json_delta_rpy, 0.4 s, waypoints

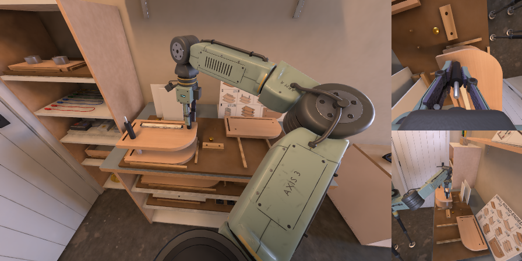R 679 74 179, 0 0 -100, -97 24 0, 20. Base. Head 5 40. Camera 241 7 488, 76 7 -64, 9 -100 0

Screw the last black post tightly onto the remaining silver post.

{"arm": {"position": {"x": 0.2, "y": -0.1, "z": 0.1}, "rotation": {"roll": 0.0, "pitch": 0.0, "yaw": 18.6}, "grip": 0.26}, "base": {"forward": -0.6, "left": 0.0, "turn_left": 0.0}}
